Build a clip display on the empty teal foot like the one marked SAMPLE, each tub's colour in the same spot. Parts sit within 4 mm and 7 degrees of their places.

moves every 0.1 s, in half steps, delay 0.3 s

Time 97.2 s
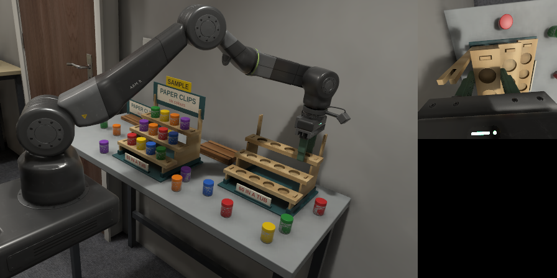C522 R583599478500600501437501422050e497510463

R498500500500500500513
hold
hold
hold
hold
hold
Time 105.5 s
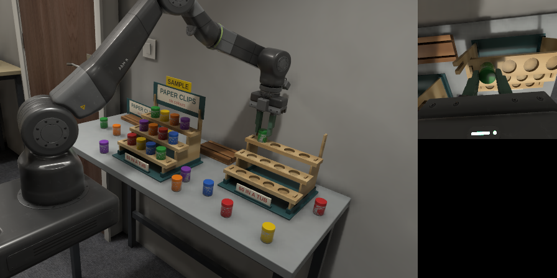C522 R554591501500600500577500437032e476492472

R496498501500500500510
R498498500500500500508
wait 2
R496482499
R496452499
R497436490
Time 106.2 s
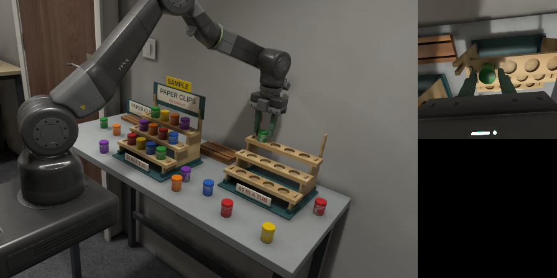C522 R554592501500600500577500437042e476492472

R496444472
R496468444
R494492416
R493512400
R491526398
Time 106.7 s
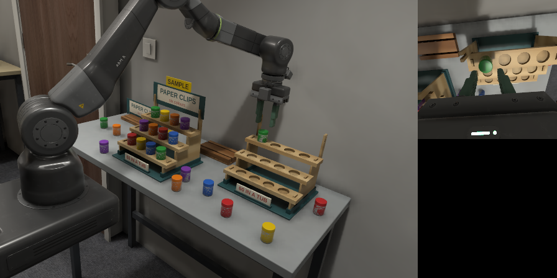C522 R554580497500600500577500437040e472486467

R491532400
R491536400
R491538400
R491540402
R492542404
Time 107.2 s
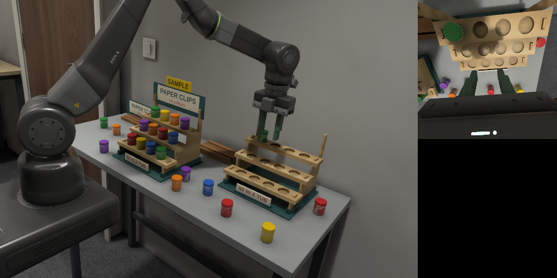C522 R552585474500600501577501437040e472483457

R492544406
R492546406
R492548406
R492550408
R493552410
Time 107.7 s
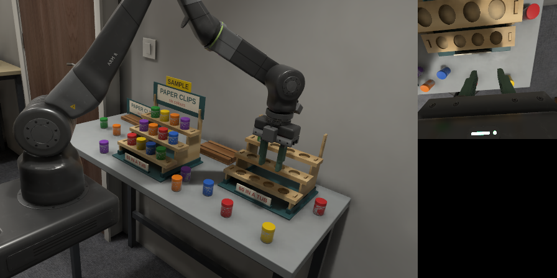C522 R551597447500600501577501437040e476483446

R492550420
R493546438
R494532462
R498514484
hold
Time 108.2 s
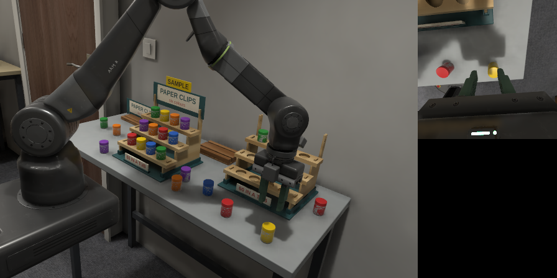C522 R549611423500600501577501437040e483488435

hold
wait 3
R498498502
hold
hold
R498498500
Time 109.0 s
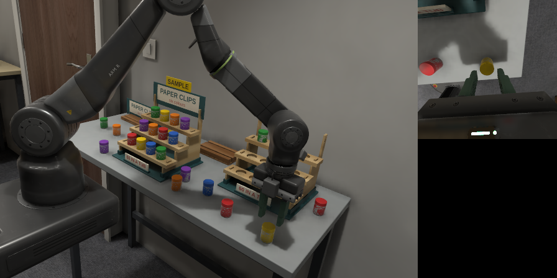C522 R549615418500600500577500437040e486490433

hold
R498500500500500500504
R496516501
R496532501
R496536501
R496532501
R498518500498500498500
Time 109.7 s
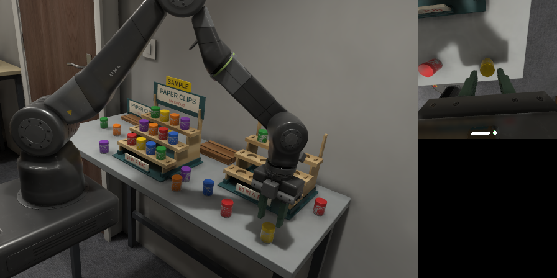C522 R549618418500600500577501437040e487491433

R498504500
hold
hold
hold
hold
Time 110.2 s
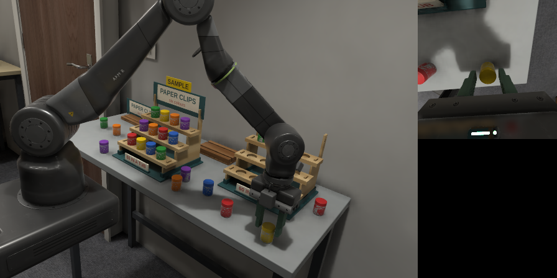C522 R549623418500600499577500437044e490494434

R498498500500500500485
hold
hold
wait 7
R498484502500500500497
R499456508500500500497
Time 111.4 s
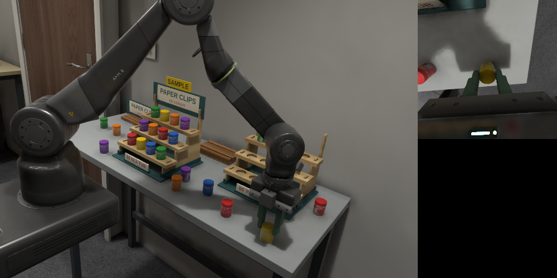C522 R549623418500600499577500437032e490494434

R502432524500500500497
R507424549500500500497
R513428571
R514434583
R515442587502500500497
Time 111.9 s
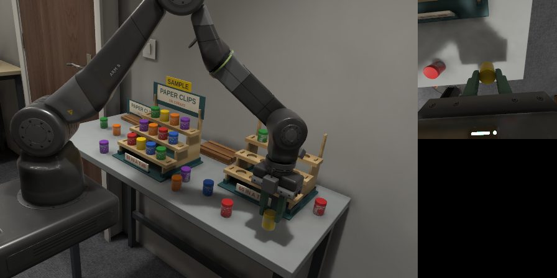C522 R549613422500600499577500437032e486490435

R517446588502500500497
R516450591
R516454593
R516456595
R516460597
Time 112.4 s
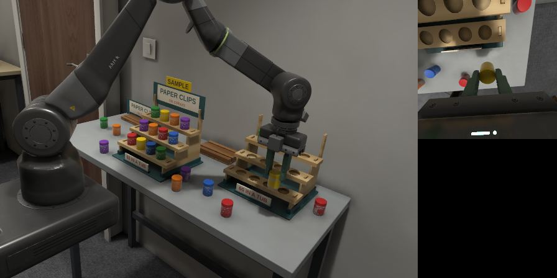C522 R554597445500600499577500437032e479485445

R516464597500500500497
R516468597500500500497
R517474599
R517482601502500500497
R515496587
